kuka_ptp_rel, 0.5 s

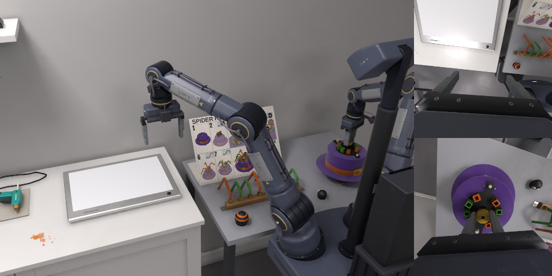R joints 3 14 -9 100 -20 63 158, 420 -337 177, 0 0 -100, -32 95 0, 30. L joints 13 15 -22 47 -11 107 -39, 380 520 403, 0 0 -100, 0 -100 0, 110. Torso joints 464. Base. Camera -728 816 1048, 80 -33 -50, -38 -93 0

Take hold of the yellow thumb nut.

R: PTP_REL {A1 0.28, A2 0.02, A3 0.02, A4 -0.21, A5 0.44, A6 0.15, A7 -0.36}
R: GRIP(40.4)
